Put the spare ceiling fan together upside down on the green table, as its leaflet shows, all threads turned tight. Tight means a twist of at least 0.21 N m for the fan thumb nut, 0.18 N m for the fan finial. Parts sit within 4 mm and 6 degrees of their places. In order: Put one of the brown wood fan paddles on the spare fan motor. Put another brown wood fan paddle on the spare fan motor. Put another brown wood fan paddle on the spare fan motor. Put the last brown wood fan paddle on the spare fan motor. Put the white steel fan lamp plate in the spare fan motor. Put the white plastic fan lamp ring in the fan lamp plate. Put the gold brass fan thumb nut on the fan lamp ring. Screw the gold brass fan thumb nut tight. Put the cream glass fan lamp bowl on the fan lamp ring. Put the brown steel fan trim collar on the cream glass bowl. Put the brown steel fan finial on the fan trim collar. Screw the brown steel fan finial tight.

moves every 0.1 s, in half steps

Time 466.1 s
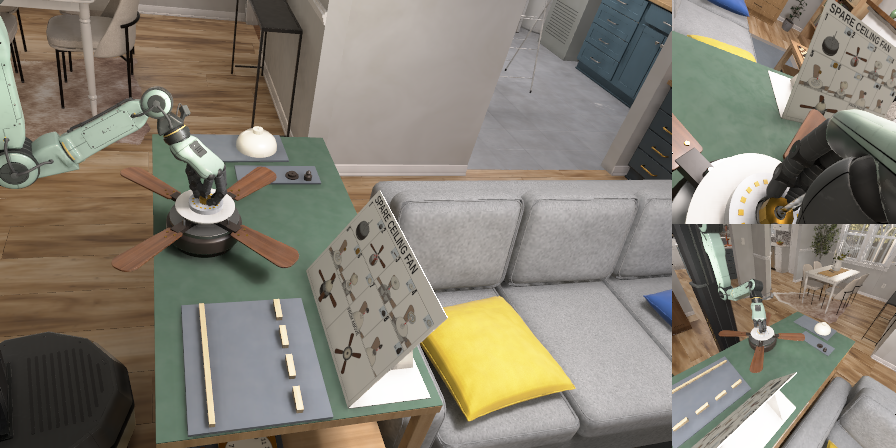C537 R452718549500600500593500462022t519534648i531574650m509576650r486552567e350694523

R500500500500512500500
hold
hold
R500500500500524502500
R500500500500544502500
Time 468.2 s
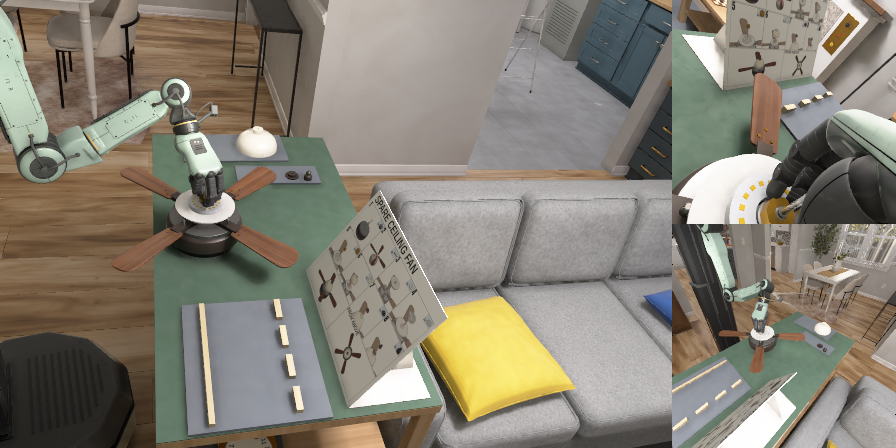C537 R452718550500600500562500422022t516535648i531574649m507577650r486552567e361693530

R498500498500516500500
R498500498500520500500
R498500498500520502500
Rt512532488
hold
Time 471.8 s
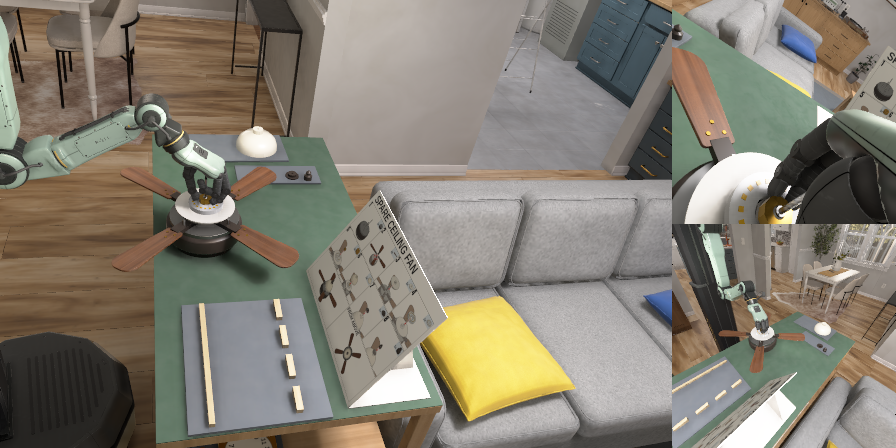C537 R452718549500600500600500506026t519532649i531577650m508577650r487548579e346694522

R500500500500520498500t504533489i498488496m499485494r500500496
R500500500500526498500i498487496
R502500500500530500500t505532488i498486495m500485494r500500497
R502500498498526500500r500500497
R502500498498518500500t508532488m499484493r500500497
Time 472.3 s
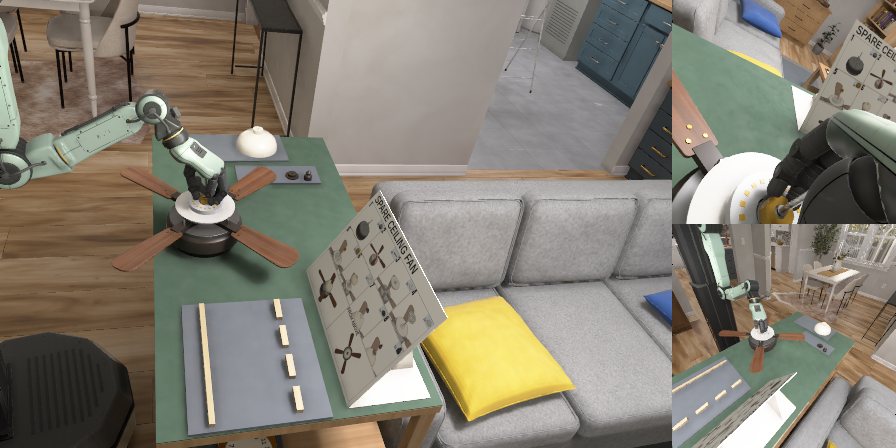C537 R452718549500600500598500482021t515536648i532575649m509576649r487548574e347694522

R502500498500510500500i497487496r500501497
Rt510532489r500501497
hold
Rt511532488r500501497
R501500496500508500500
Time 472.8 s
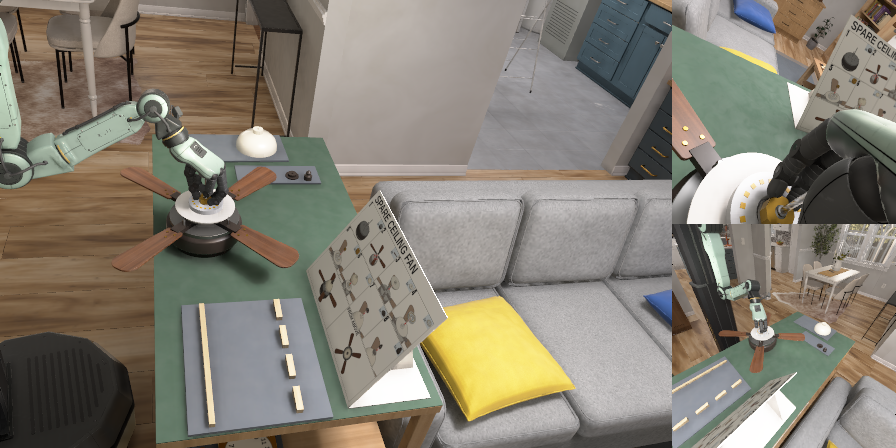C537 R452718549500600500598500479021t515536648i531575649m507576649r486550569e347694522

R501500496500528500500
R502500498500542500500t512532488r500502499
R500500498500538500500
R501500496500524500500t515532488
R501500496500512502500
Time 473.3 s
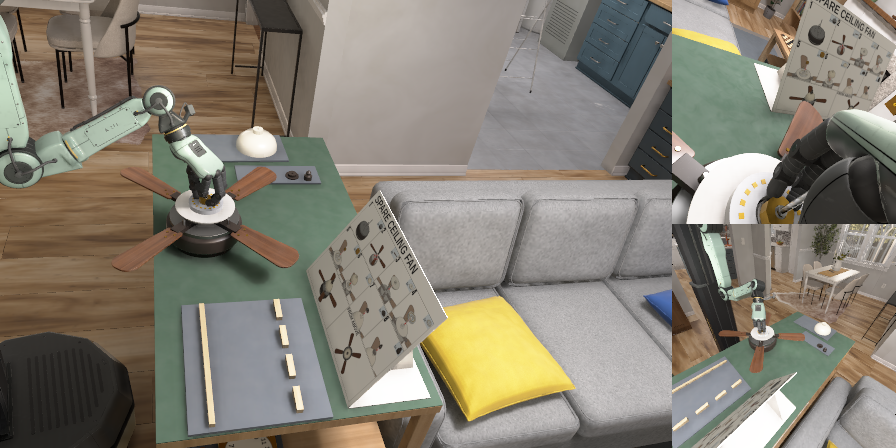C537 R452718549501600500589500454020t513536648i532575649m507576649r486552568e351694524

hold
Rt517532488i496486495m500483493
hold
Rt512521494i497491497m500489496
Rt503505499i500498499m500498499
Rt499500500i501500500m500501500
Ri501500500
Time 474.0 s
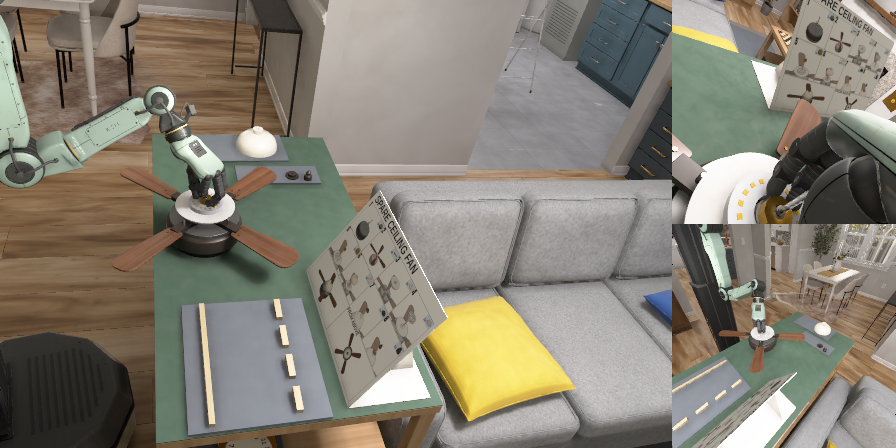C537 R452718549500600500588500453024t512534648i533576649m508577650r486552568e352694524

Rt500500499i499500500m500501500
R500500500i499501500m500501500
Rt501497500i499504500m499504500
Rt504493501i499509500m500508500r500498504
Rt506492501i499509500r500497507
Rt505496500i499504500m501504500r500497508
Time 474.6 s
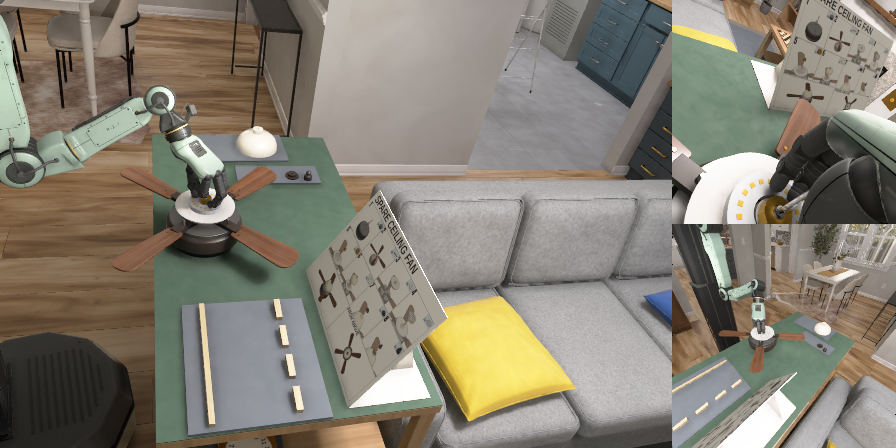C537 R452718549500600500588500453038t516527648i531585649m507584650r487550571e352694524

Rt503499500r500499507
Rr500500505
Rr500500503
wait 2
Rt501499500i500502500m500502500
R500500500500502500500t501495500i500505500m500505500
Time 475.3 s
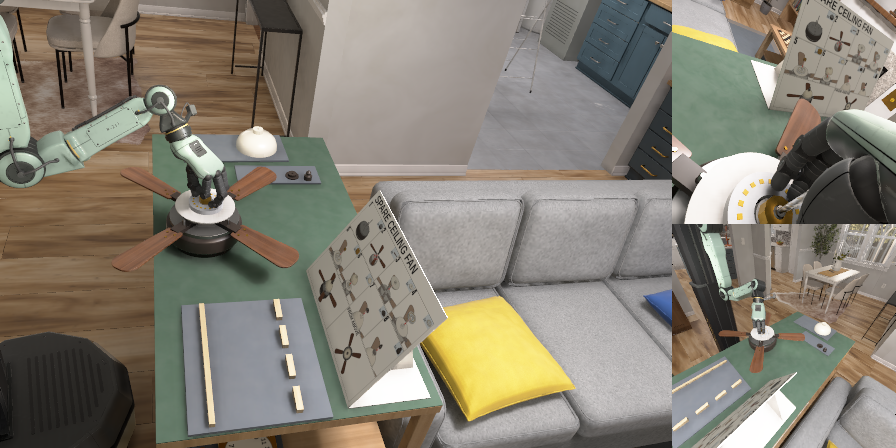C537 R452718549500600500588500453040t519526648i531586649m508586650r487549579e352694524

Rt501492500i500508500m500508500
Rt500490500i500510500m500510500
R500498500500498500500
Rm500505500
R500492500
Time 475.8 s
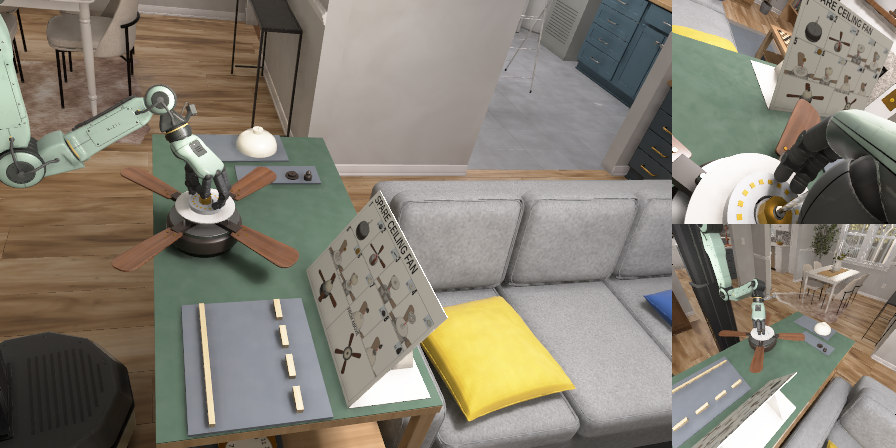C537 R452718549500600500588500453063t519515648i531597649m508597650r487549579e352694524

R501468504
R501442513
R506436540501496496500
R510446570502490490500m500499500
R511464586503484484500
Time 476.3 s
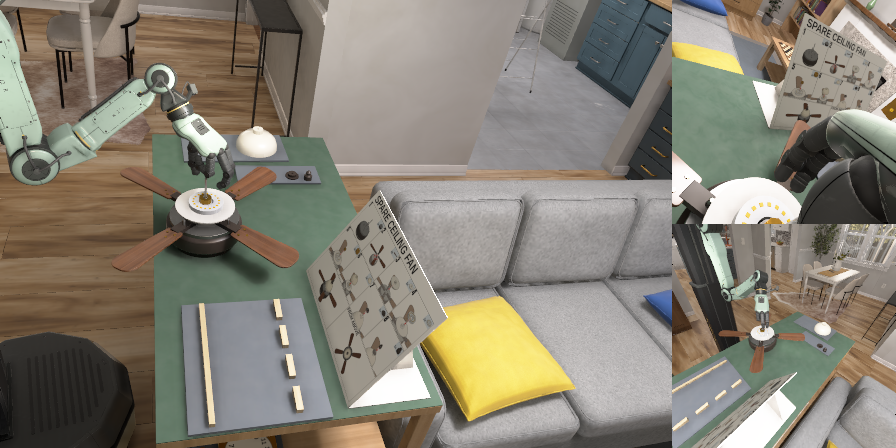C537 R454705557504600501590497456064t519515648i531597649m508598650r487549579e359693529

R512480590507478477500
R509492592507474475500
R509498594508472473500
R512502599509470475500
R515504603508470479500
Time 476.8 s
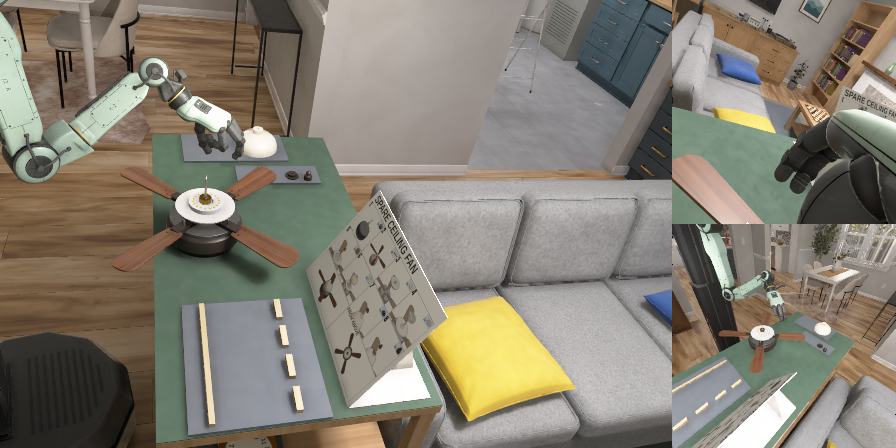C537 R457702584525596510595478478063t519515648i531597649m508597650r487549579e357693530

R517502606503470486500
R518502608500470492500
R518502608499468496500
R519504606498468498500
R519506606498470498500
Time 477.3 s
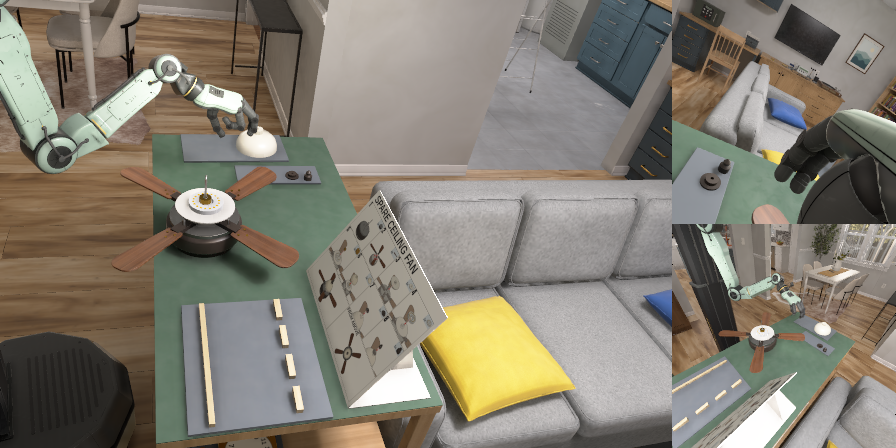C537 R462703614528595516595471506063t519515648i531597649m508597650r487549579e364691540

R519510606498470498500
R517516606498470498500
R519520604498470498500
R519524604493468503500
R520526602490470508500
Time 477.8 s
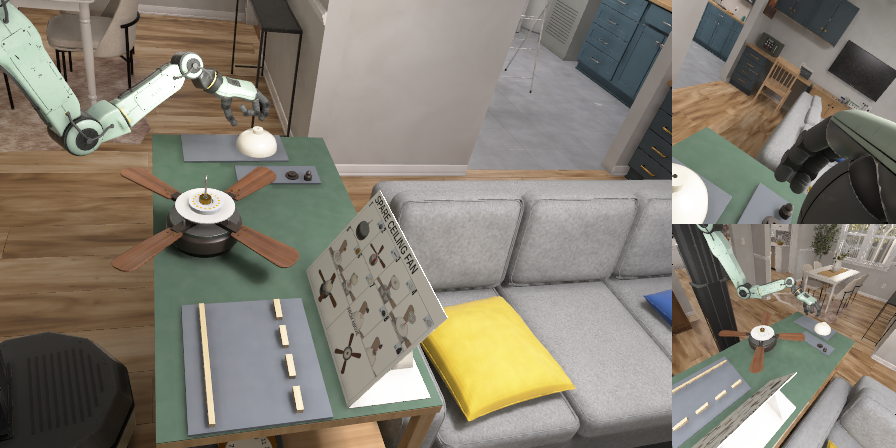C537 R467706640524595519591471531063t519515648i531597649m508597650r487549579e375685554

R521528596487472512500
R519528586485474513500
R515526575485478513500
R514524562487482512500
R513522556489482512500
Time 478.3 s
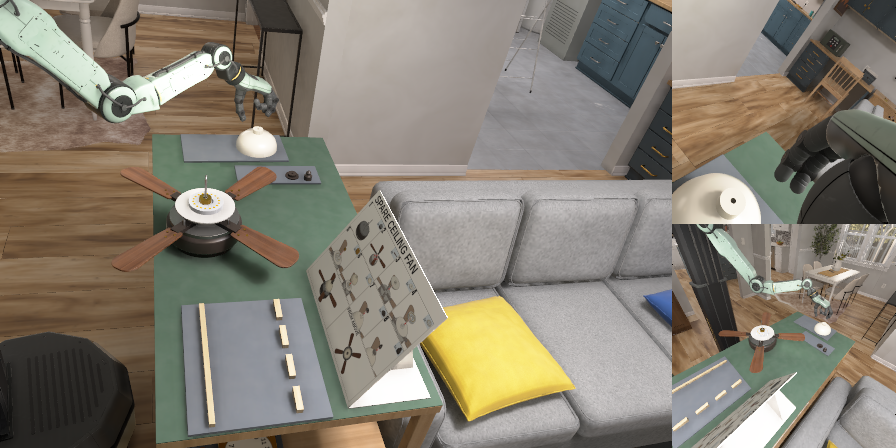C537 R471715665508599508582489556063t519515648i531597649m508597650r487549579e390670573

R512518550490484510500
R511516543492488509500
R509516537492490509500
R506510522495492505500
hold
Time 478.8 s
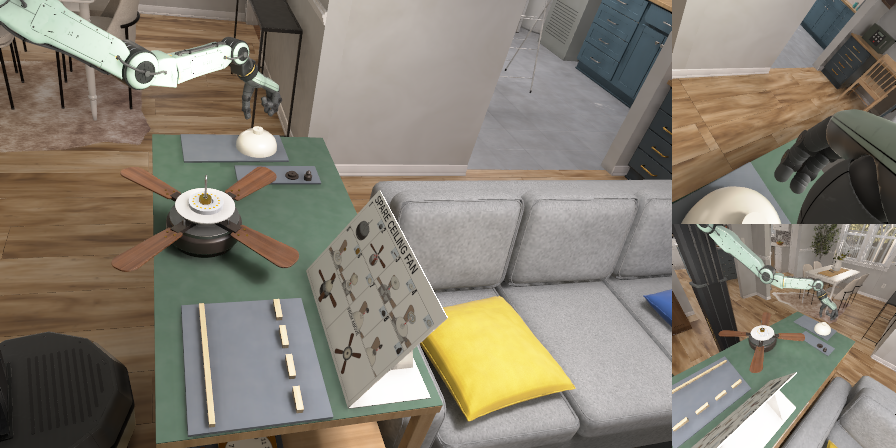C537 R473719676500600499575500566063t519515648i531597649m508597650r487549579e399653586

hold
R500498498
hold
R500510500e498512498
R500524500e500526500
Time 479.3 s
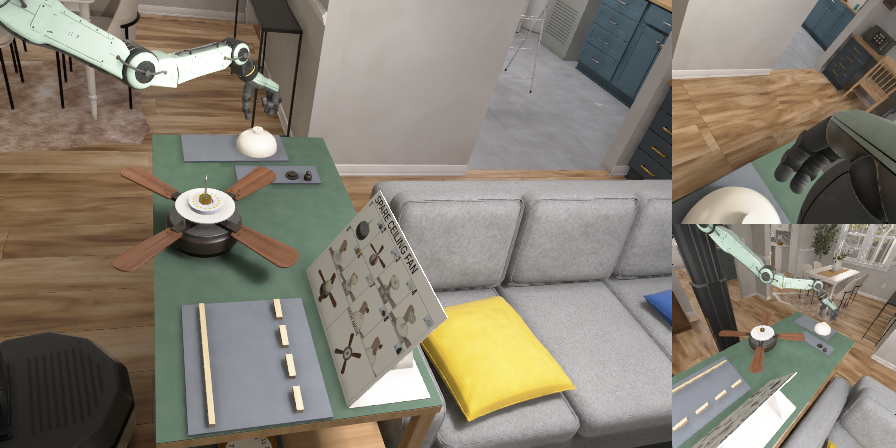C537 R473720676500600500575500566063t519515648i531597649m508597650r487549579e399654586

R500536498e500536500
R500534500e500536500
R500522500e500524500
hold
hold
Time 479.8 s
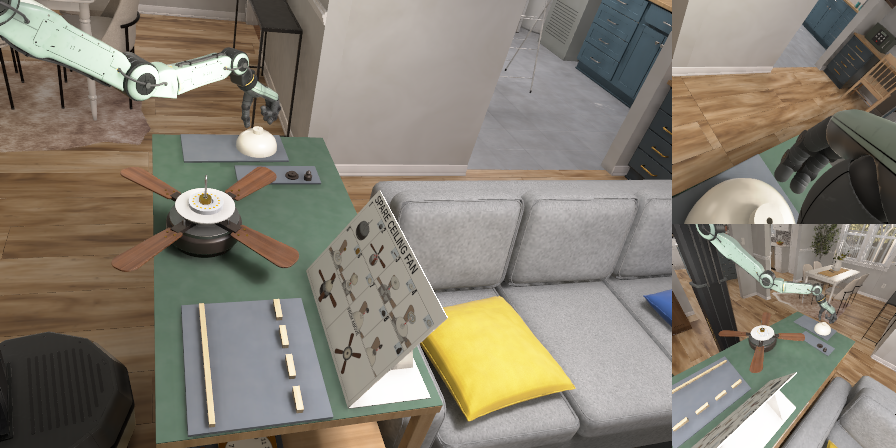C537 R473727676500600500575500566063t519515648i531597649m508597650r487549579e399661586

hold
hold
hold
R502520498t500504500i500497500m500497500
R505538497500502500500t500505500i500495500m500495500
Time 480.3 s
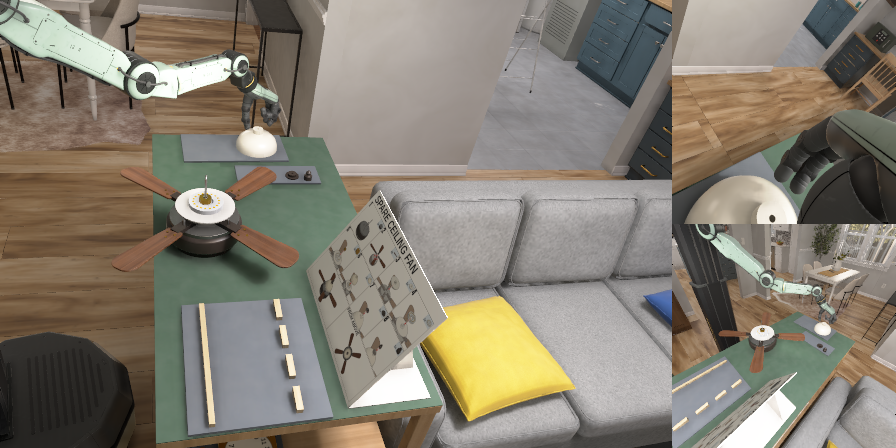C537 R473730676500600500575500566060t519517648i531596649m508596650r487549579e400661586

R505534497t500505500
R502518498t500504500i500496500m500495500
R500508500t500504500i500496500
Ri500499500m500499500
Rt501513499i500494500m500494499r500500498
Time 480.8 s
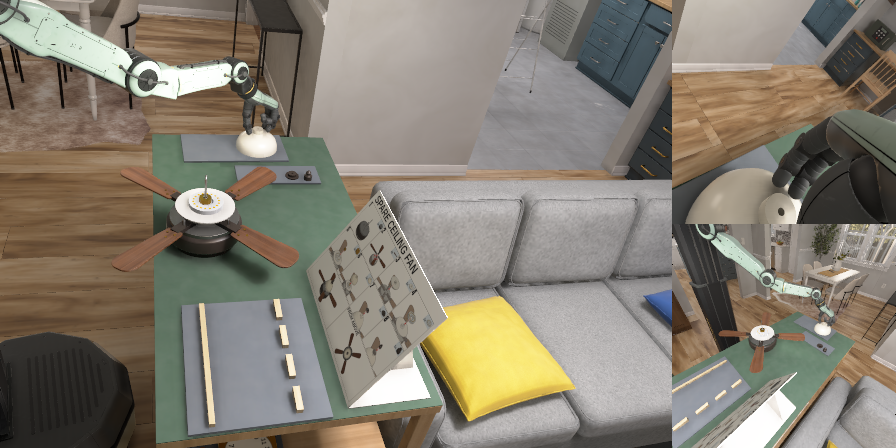C537 R473733676500600500576500565048t519523648i531590649m508590650r487549579e401659587

Rt500501500i500499500m500499500r500500501
Rt500504500i500497500m500497500r500500499
Rt499498501r500500501
Rt500502500i500496500m500496500
Rt500503500m500496500
Rt500504500i500497500m500496500
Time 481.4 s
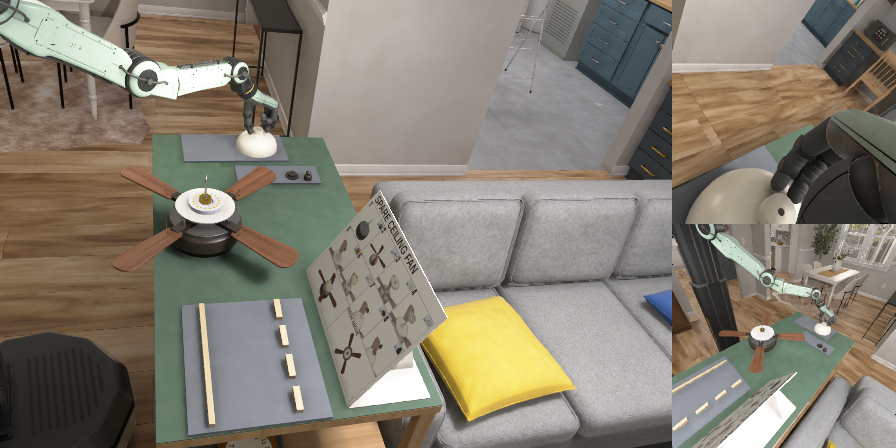C537 R473733676500600500576500565037t520528648i531584650m508584649r487549579e400659587

Ri500496500m500496500
Rt500503500m500496500
Rt500504500i500496500m500496500
Rt500499500i500497500m500501500
Ri500496500
Rt500505499i500499500m500498499
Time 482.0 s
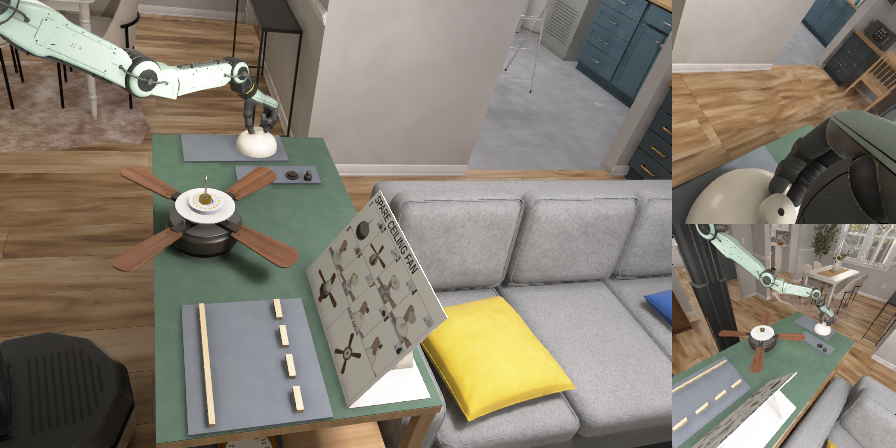C537 R473733676500600500576500565031t520531649i531579650m508581650r487549579e400659587

Rt501514497i499496499m500493498r500500497
Rt501514497
Rt501511498m500495499r500500496
Rt501513497i500494498m500494498r500500497
R500496500t501515496i499493498m500493498r500500497
